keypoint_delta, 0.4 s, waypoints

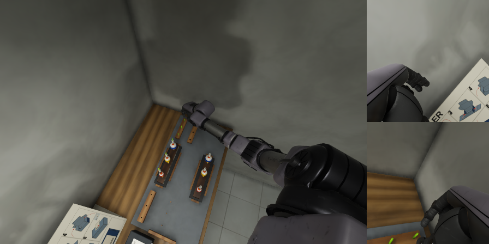R 19 864 531, -12 99 -4, -50 -3 87, 8, tips 15 31 125, 22 62 126, 5 44 74, -11 40 66, -27 38 59. L -434 592 -174, 0 100 0, 81 0 -58, 96, tips 15 12 123, 26 -105 124, 5 -106 125, -16 -106 122, -40 -102 103. Base. Head -54 60. Camera 987, 0 87 50, 100 0 0

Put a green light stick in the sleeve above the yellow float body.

R493565523495501505501501499t500500500i500500501m500500500r500500500l500499500 L500500500t500500500i500500500m500500500 B500500500
